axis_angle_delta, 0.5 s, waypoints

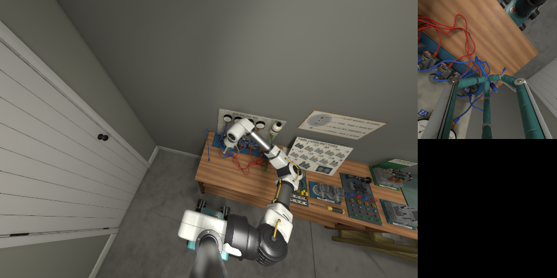R 514 3 259, 11 9 -99, -21 98 6, 3, tips 0 -6 199, 9 5 200, -7 2 200. Base. Camera 42 11 1183, 49 13 -86, 25 -97 0

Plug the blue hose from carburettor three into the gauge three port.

position: 6.1 -6.0 1.1; rotation: 0.20 0.01 -0.98 41.6; gripper: 3.9; thumb: 0.0 2.5 -1.1; index: -3.4 -2.0 -1.8; middle: 3.2 -1.7 -1.8
